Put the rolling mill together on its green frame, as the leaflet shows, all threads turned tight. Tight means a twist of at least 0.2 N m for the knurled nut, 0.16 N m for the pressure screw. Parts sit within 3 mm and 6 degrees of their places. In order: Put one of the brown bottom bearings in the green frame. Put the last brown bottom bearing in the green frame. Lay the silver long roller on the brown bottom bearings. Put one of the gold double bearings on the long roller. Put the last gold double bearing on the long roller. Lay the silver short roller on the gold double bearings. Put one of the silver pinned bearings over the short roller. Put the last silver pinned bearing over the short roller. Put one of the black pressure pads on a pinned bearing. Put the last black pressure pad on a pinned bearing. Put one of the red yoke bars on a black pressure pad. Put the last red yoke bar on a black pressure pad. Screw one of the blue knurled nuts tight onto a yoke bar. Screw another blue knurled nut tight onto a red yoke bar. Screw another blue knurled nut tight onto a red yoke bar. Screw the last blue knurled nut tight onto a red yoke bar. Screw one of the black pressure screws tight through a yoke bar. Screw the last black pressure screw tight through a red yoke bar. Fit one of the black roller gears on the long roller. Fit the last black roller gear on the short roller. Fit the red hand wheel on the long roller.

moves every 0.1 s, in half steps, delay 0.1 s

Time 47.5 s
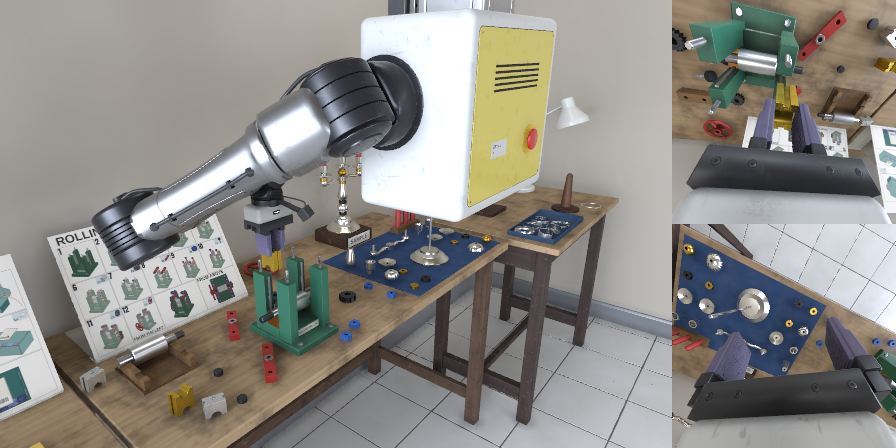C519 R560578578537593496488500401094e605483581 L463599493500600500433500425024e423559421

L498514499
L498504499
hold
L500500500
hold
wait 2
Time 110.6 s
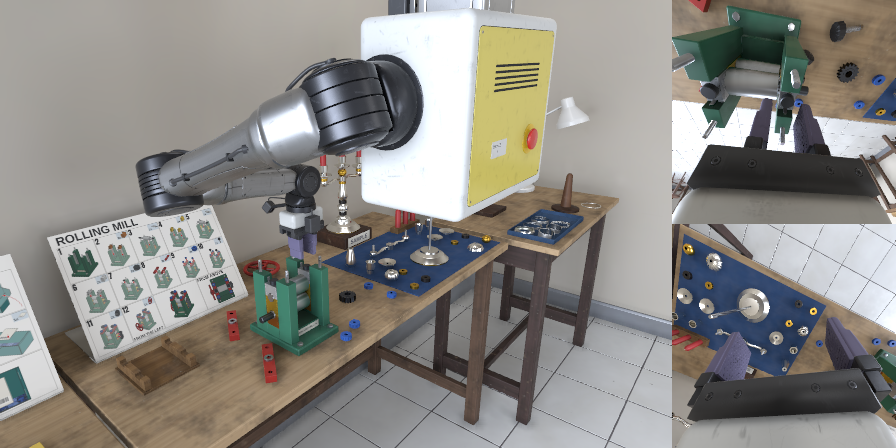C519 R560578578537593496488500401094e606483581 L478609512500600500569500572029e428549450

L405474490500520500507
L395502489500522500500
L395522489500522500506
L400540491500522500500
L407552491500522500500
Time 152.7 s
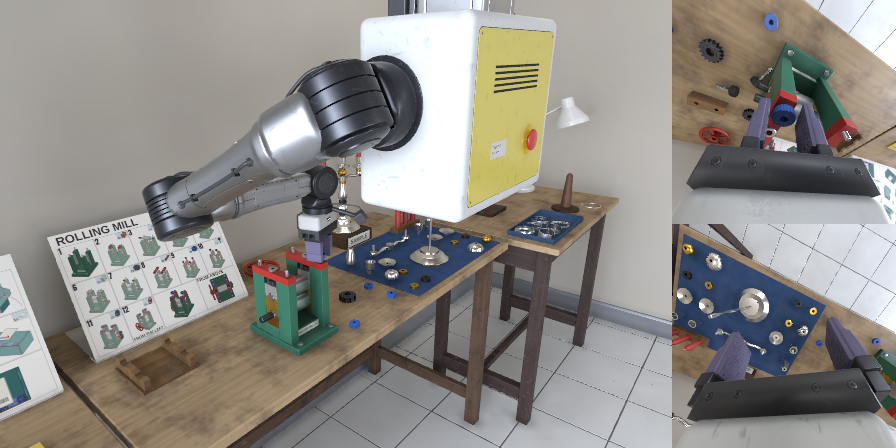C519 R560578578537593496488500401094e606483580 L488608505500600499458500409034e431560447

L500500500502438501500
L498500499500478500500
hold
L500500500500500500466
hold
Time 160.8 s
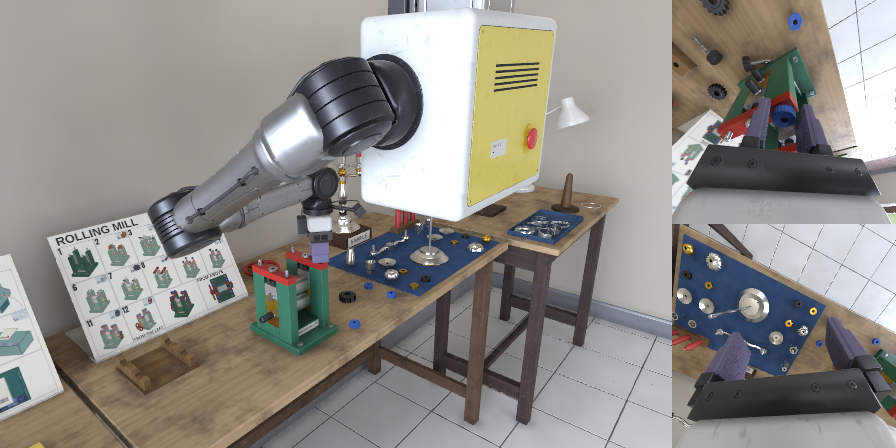C519 R560578578537593496488500401094e605482581 L489608505500600500515500401034e434565444

hold
hold
hold
L500500500500508500500
L500500500500546500500
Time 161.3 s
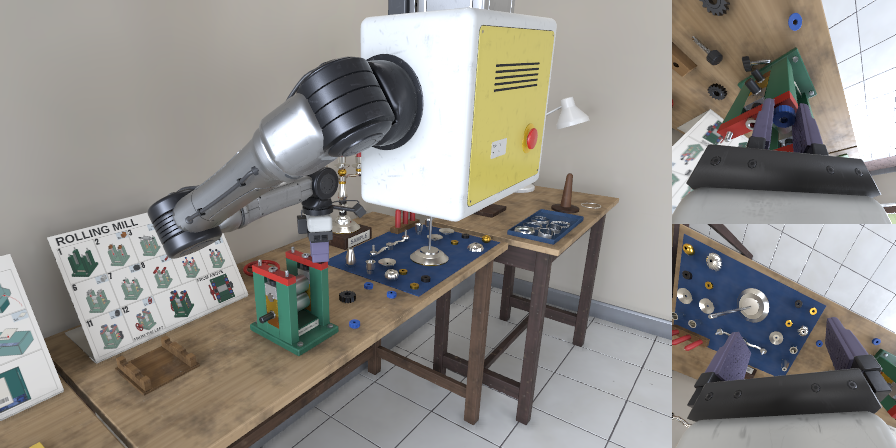C519 R560578578537593496488500401094e605482581 L489608505500600500514500401026e434565444

L500500500500586500500e483464516
L500500500500604500500
L500500500500608500500
L500500500500608500500e486456519
L500500500500608500500
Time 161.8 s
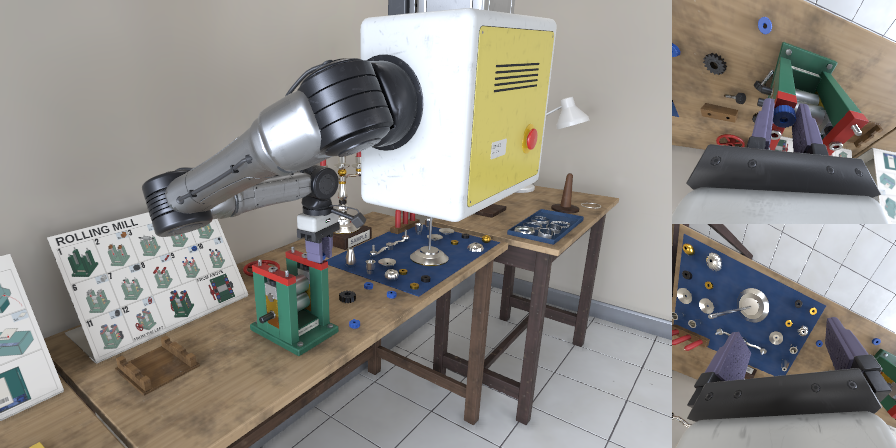C519 R560578578537593496488500401094e606483581 L489608505500600499435500424026e431557448

L500500500500610500500
L500500500500610500500
L500500500501608498500e492460519
L500500500501608498500
L500500500500608500500
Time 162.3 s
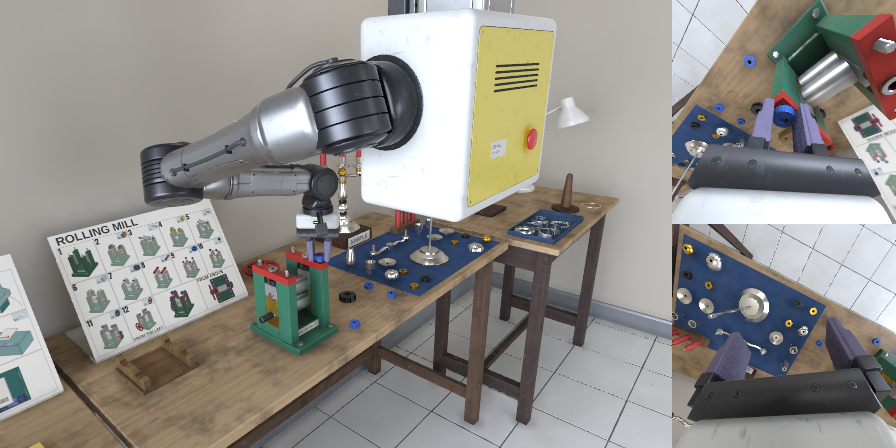C519 R560578578537593496488500401094e606483581 L489608505500600500401500517026e428546453

L500500500500608500500
L500500500500608500500e499460518
L500500500500608500500
L500500500500608500500
L500500500500608500500
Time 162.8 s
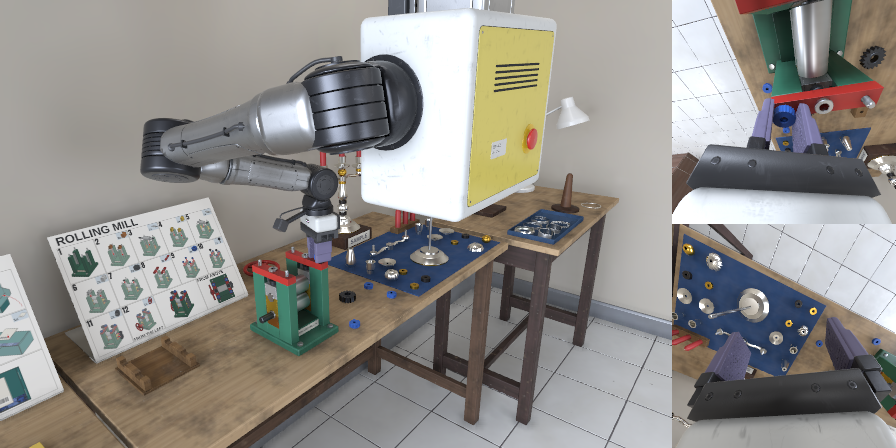C519 R560578578537593496488500401094e606483581 L489608505500600500463500593026e427536458

L500500500500608500500
L500500500500608500500e505464518
L500500500500608500500
L500500500500608500500
L500500500500608500500
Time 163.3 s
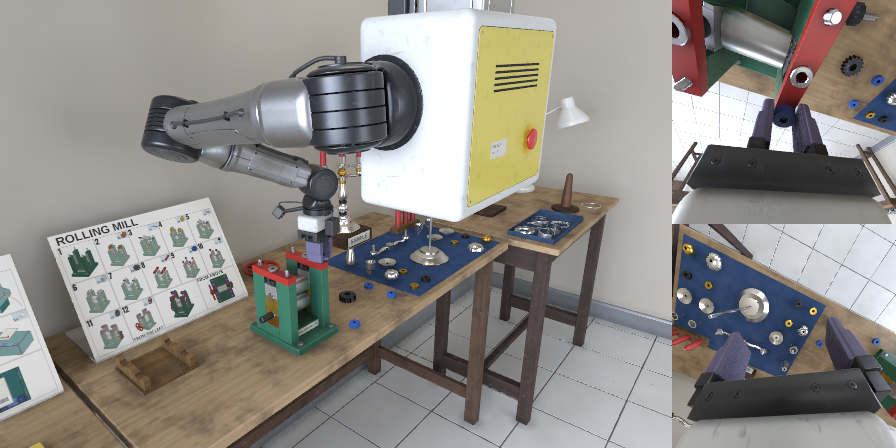C519 R560578578537593496488500401094e606483581 L489608505500600500561500579026e429527462

L500500500500608500500
L500500500500610500500
L500500500500610500500e511466518
L500500500500608500500
L500500500500608500500
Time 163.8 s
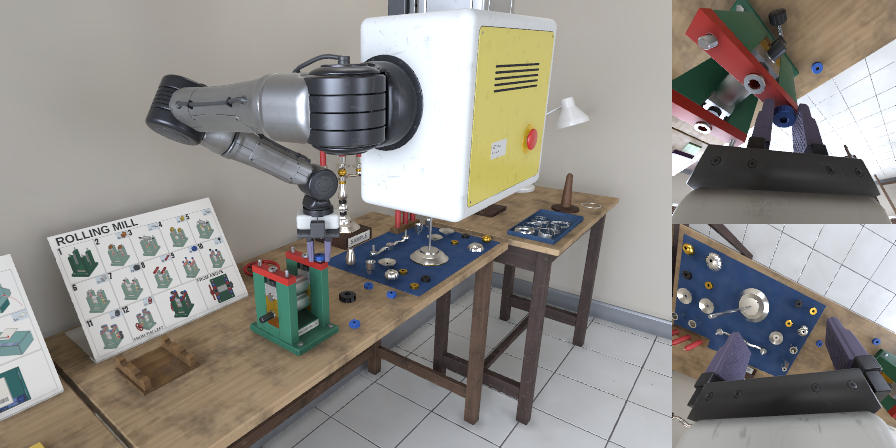C519 R560578578537593496488500401094e606483581 L489608505500600500599500489026e431519467

L500500500500608500500
L500500500500602500500
L500500500500562500500
L500500500500522500500
hold
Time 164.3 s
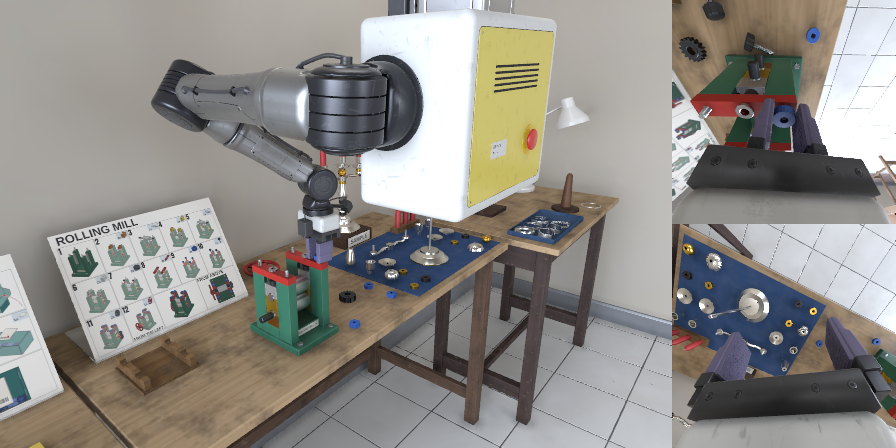C519 R560578578537593496488500401094e606483581 L489608505500600500562500422026e434513470

hold
L500500500500500500510
L500500500500500500508
hold
hold
L500500500500492500500
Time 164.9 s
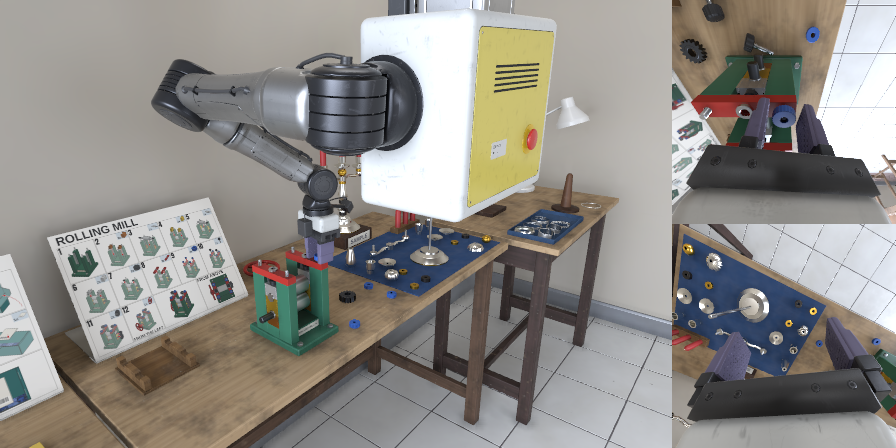C519 R560578578537593496488500401094e606483581 L489608505500600500561500421036e434513470

L500500500500454500500
L500500500500414500500e492516491
L500500500500396500500
L500500500500392500500
L500500500500390500500
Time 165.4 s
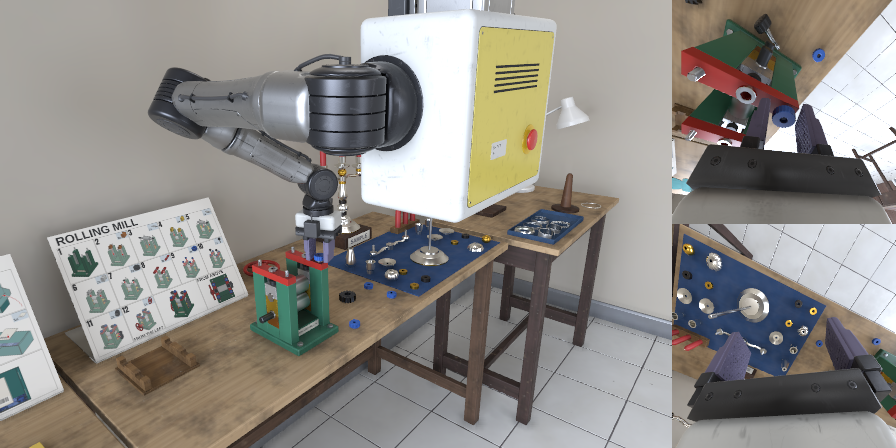C519 R560578578537593496488500401094e606483581 L489608505500600500597500474034e432516468

L500500500500392500500
L500500500500392500500
L500500500500392500500e495528488
L500500500500392500500
L500500500500392500500
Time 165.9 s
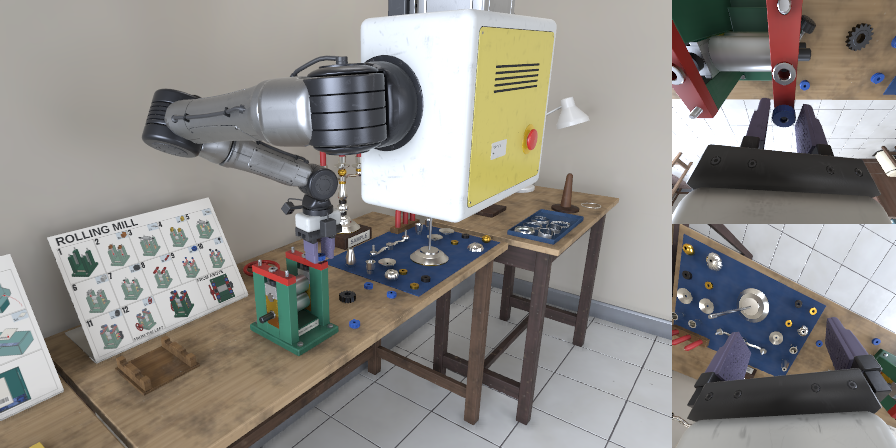C519 R560578578537593496488500401094e606483580 L489608505500600500572500569034e429524464

L500500500500392500500
L500500500500390500500e496526486
L500502500500392500500
L500502500499392502500
L501500498500392500500
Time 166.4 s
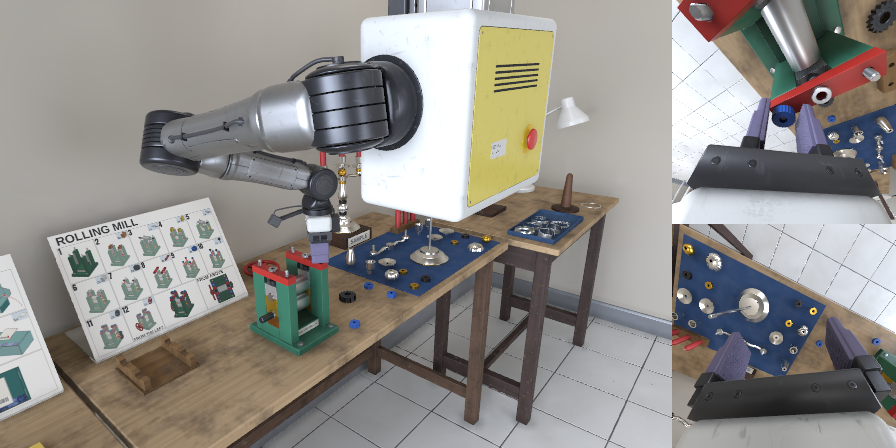C519 R560578578537593496488500401094e606483581 L489608505500600500478500597034e428532459

L500500500500392500500
L500500500500390500500e500530485
L500500500500392500500
L500500500500392500500
L500502500500392500500
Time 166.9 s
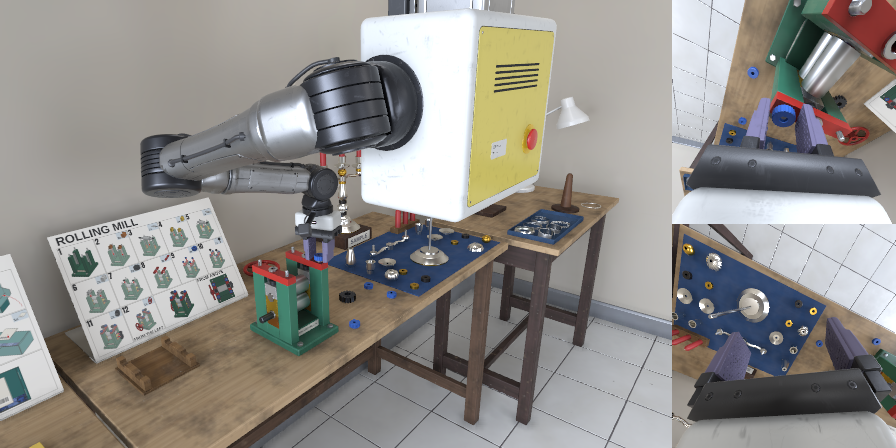C519 R560578578537593496488500401094e606483581 L488608505500600500405500531034e427542454

L502500501500392500500
L502500501500392500500e507534485
L500500500500392500500
L498500499500392500500
L501502498500392500500e512538483
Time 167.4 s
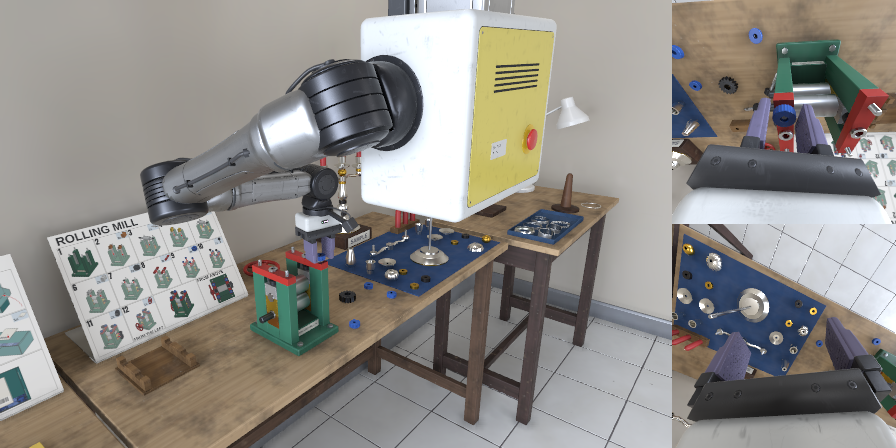C519 R560578578537593496488500401094e606483581 L489608505500600500424500435034e429552450

L502502501500392500500
L500500500500392500500
L500500500500398500500e517536486
L500500500500438500500
L500500500500478500500
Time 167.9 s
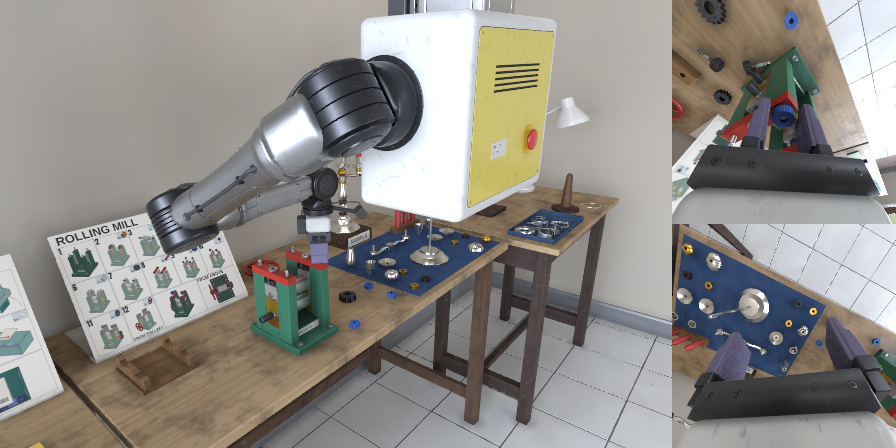C519 R560578578537593496488500401094e606483581 L489608505500600500511500401034e433563445

hold
L500500500500500500466
hold
hold
hold
hold
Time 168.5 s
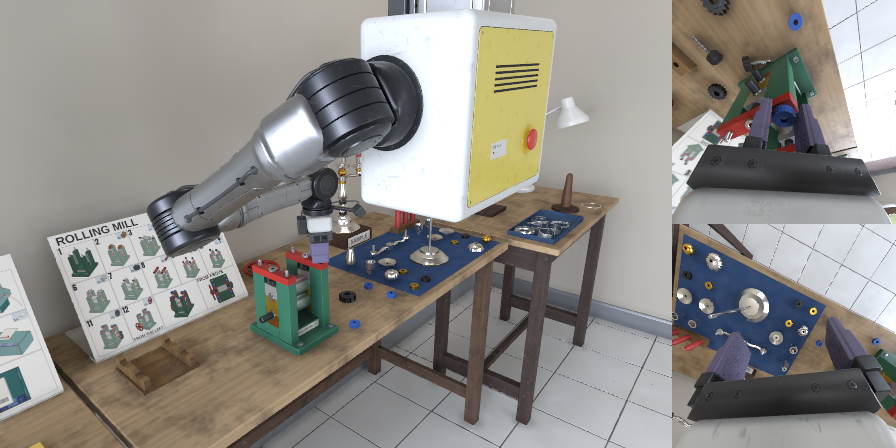C519 R560578578537593496488500401094e606483581 L489608505500600500515500401027e433564444

hold
L500500500500508500500
L500500500500546500500
L500500500500584500500
L500500500500602500500e484460518
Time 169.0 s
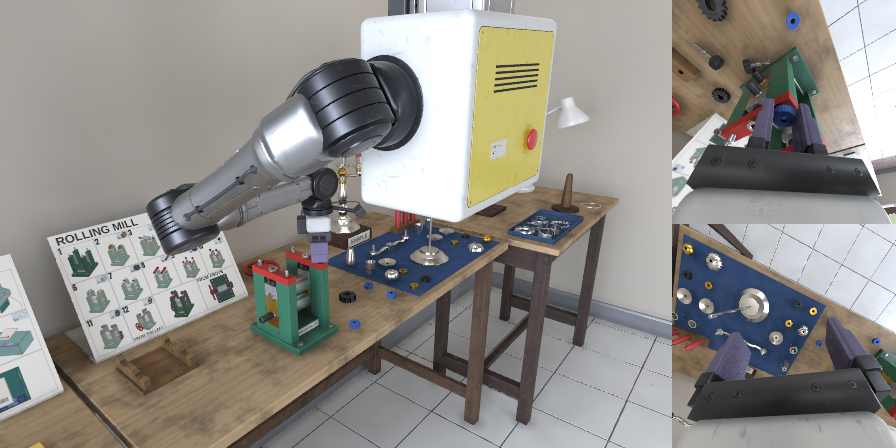C519 R560578578537593496488500401094e606483581 L489608505500600500500500400026e433563445

L500500500500604500500
L500500500500604500500
L500500500500604500500e490460518
L500500500500604500500
L500500500500604500500
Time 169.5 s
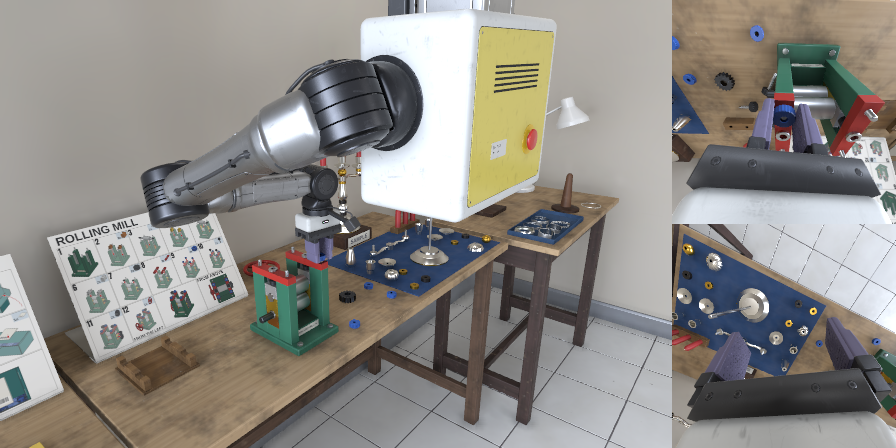C519 R560578578537593496488500401094e606483581 L489608505500600500417500444026e429552450

L501500498500604500500e492462519
L501500498500604500500
L501500498500604500500
L500500500500606500500
L500500500500604500500e499462518
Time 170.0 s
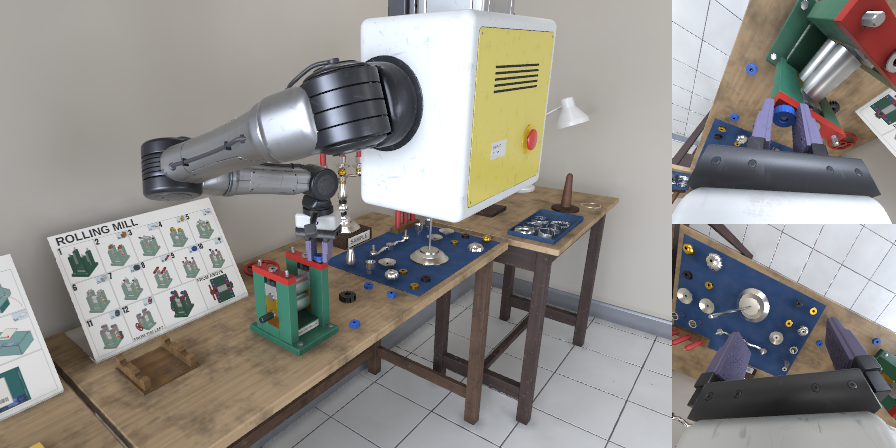C519 R560578578537593496488500401094e606483581 L489608505500600500404500529026e428542455

L500500500500604500500
L500500500500604500500
L500500500500606500500
L500500500500606500500
L500500500500600500500e504468516
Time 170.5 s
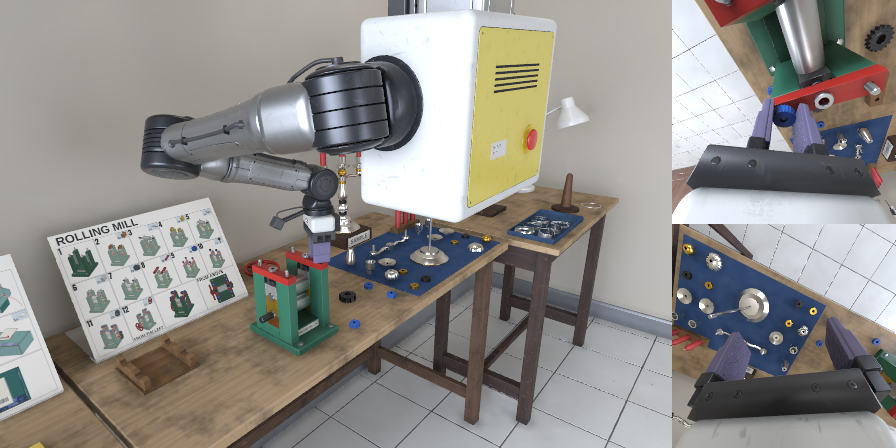C519 R560578578537593496488500401094e606483581 L489609505500600500481500598026e428533459

L500500500501564498500
L500500500500524500500
hold
L500500500500502500500
L500500500500502500511
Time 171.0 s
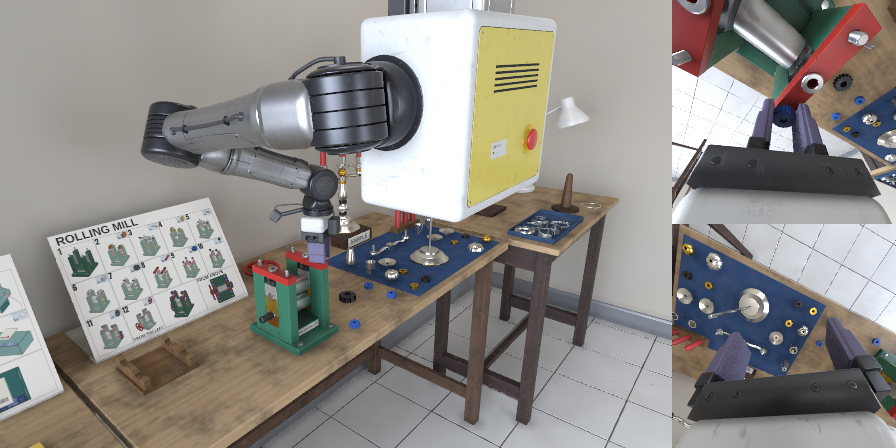C519 R560578578537593496488500401094e606483581 L489609505500600500528500596026e428529461

hold
hold
hold
hold
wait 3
L500478500500494500500
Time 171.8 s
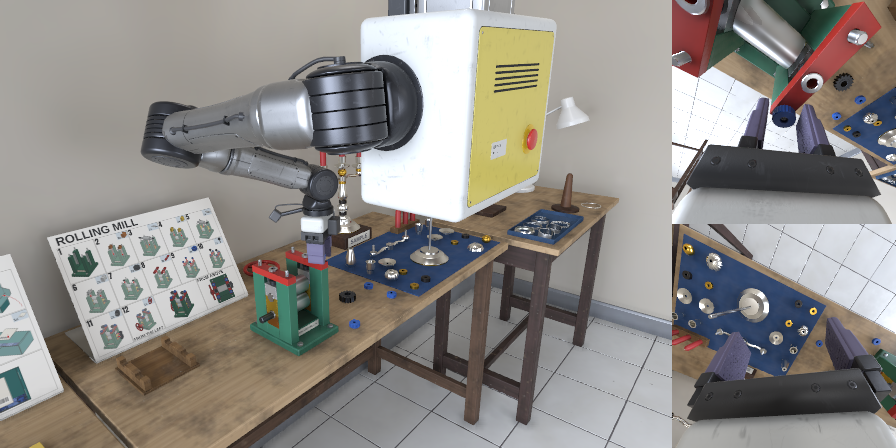C519 R560578578537593496488500401094e606483581 L489609505500600500529500596037e428529461

L500460500500484500500
L500458500500474500500
L500466500500468500500
L502470499500464500500
L504474495498462499500e497490497
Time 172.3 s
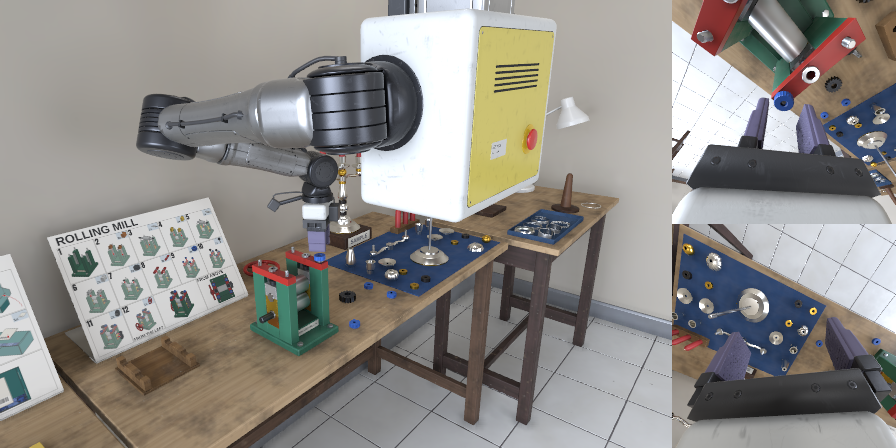C519 R560578578537593496488500401094e606483581 L489600505500600500511500599037e427525460

L512482489500462500500e498492499
L519490485500462500500
L524494482500462500500
L525494480500462500500
L525496480500464500500
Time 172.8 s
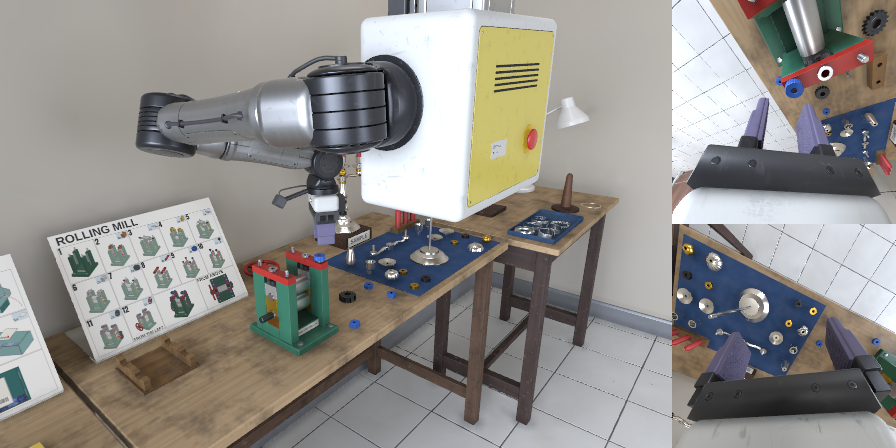C519 R560578578537593496488500401094e606483581 L492596502500600500479500598037e427525460

L526498483500464500500
L526500485500462500500
L526504483500462500503
L526506483500464500500
L527508487500464500500
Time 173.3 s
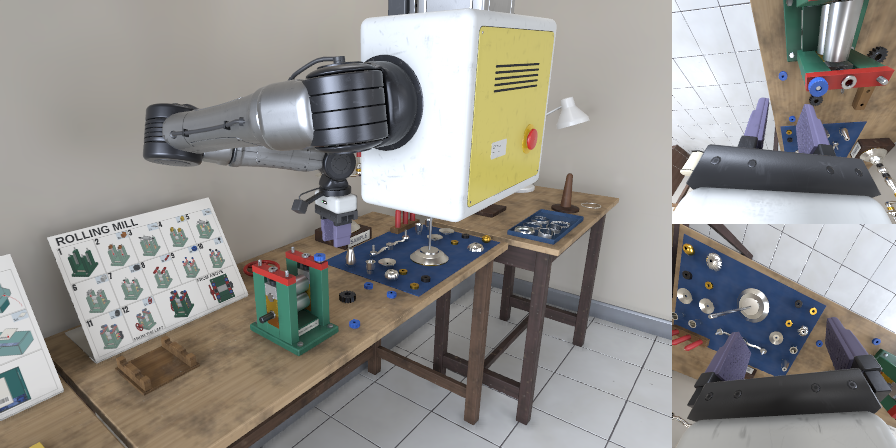C519 R560578578537593496488500401094e606483581 L499595497500600500443500582037e428530461

L527510487500462500500
L524514489500462500500
L524516489500462500500
L524518490500464500500
L523520492500464500500e515528507
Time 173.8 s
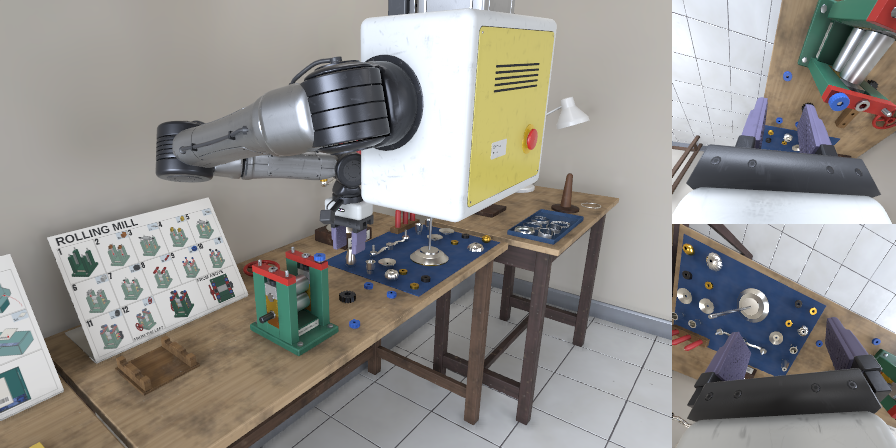C519 R560578578537593496488500401094e606483581 L506599493500600500418500557040e432538463

L521520494500462500500
L520522496500462500500
L520524498501462498503
L518526497501464498500
L515526498500464500500
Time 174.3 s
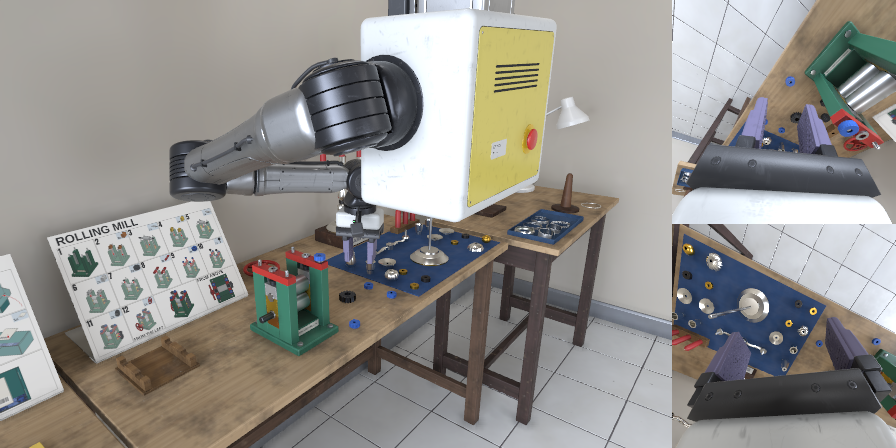C519 R560578578537593496488500401094e606483581 L512604492500600500404500528040e436547464

L513528500500462500500
L512528502500462500500
L510528503500464500500
L509528505500464500500
L509528505500462500500e515528492
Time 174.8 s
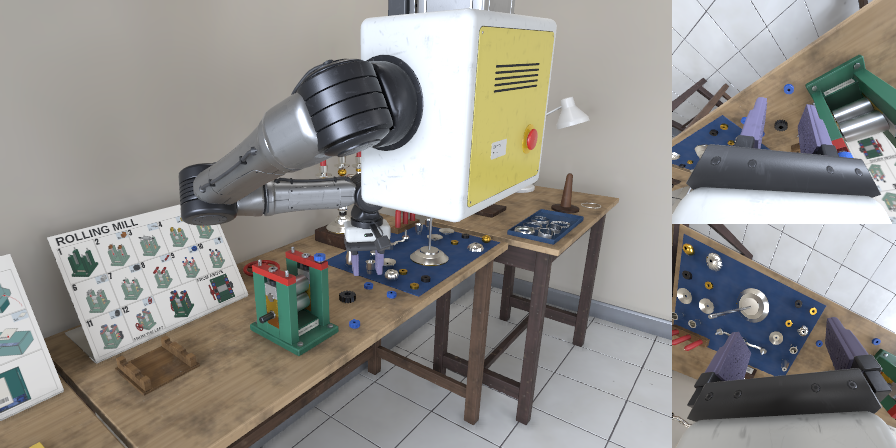C519 R560578578537593496488500401094e606483581 L516611492500600500400500492041e440558461

L506530506500462500500
L504530507500464500500
L502530507500464500500
L502528509500462500500
L499528510500462500500
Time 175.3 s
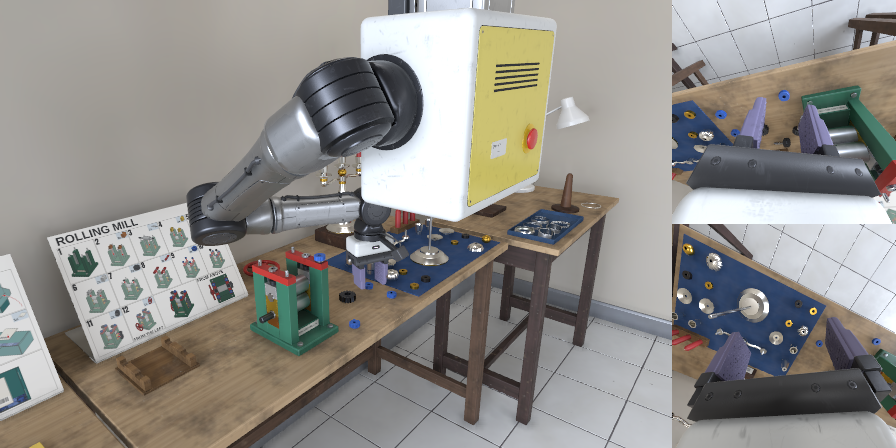C519 R560578578537593496488500401094e606483581 L517620494500600500411500455043e444566458

L497528511502464501500
L497530511502464501500
L495528511500462500500e510522486
L495526511500462500500e510520488
L492526514500464500500e510520486
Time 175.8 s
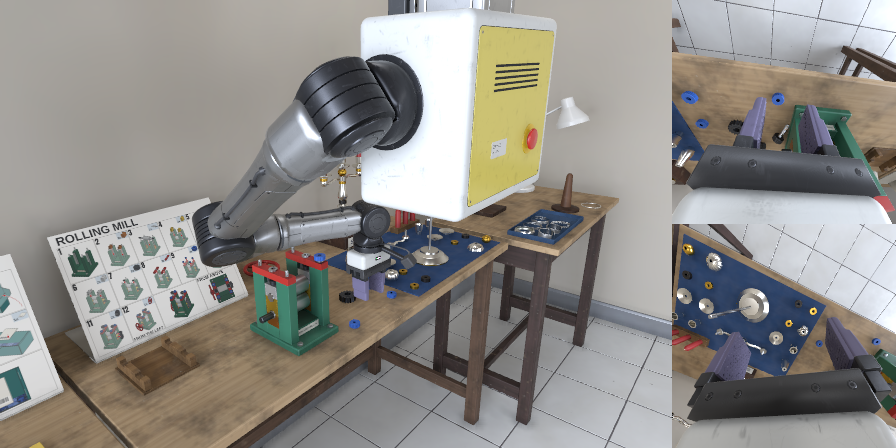C519 R560578578537593496488500401094e606483581 L517628497500600500433500426043e448574453

L492526514500464500500e511520485
L490526514500462500500
L488524513500462500500
L487524515502462501500
L487522515502464501500
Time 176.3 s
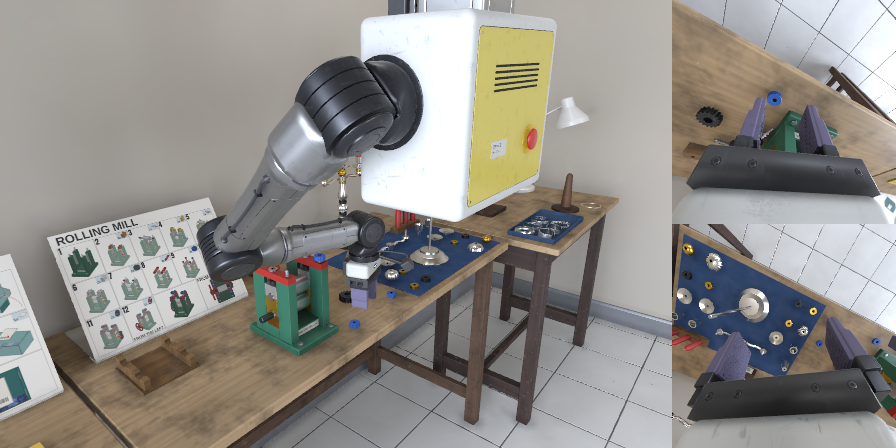C519 R560578578537593496488500401094e606483581 L514635501500600499463500407043e451579449

L485522514500464500500
L485522516500462500500e509512492
L485522516500464500500
L485520514500468500500
L491522508500482500500
